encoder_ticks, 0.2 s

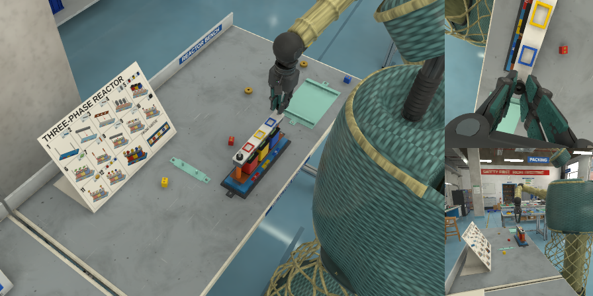R joints 117 52 56 140 -88 -70 -14, 475 -168 196, 0 0 -100, 99 12 0, 17. Torso joints 704. Base. Camera -100 744 1253, 43 -47 -77, -74 -68 0
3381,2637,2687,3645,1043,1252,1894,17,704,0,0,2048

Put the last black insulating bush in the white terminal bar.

3376,2635,2683,3644,1037,1255,1897,8,704,0,0,2048
